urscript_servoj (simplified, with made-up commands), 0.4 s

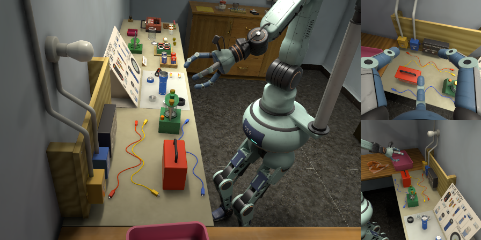R joints -14 -17 136 -103 23 -127, 461 21 408, 86 -16 -48, -38 -83 -41, 84, tips 0 -55 147, 41 23 147, -41 23 147. Torso joints 280. Base. Camera 971 785 874, -43 -69 -59, -88 46 10
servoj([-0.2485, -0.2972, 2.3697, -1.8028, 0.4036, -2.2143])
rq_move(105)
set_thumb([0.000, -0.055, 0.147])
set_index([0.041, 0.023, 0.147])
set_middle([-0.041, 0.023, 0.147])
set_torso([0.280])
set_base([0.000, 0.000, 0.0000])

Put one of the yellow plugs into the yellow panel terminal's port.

servoj([-0.0150, -0.0406, 2.1704, -1.9765, -0.0677, -2.1739])
rq_move(165)
set_thumb([0.000, -0.039, 0.147])
set_index([0.024, 0.014, 0.147])
set_middle([-0.024, 0.014, 0.147])
set_base([0.000, 0.000, -0.0001])
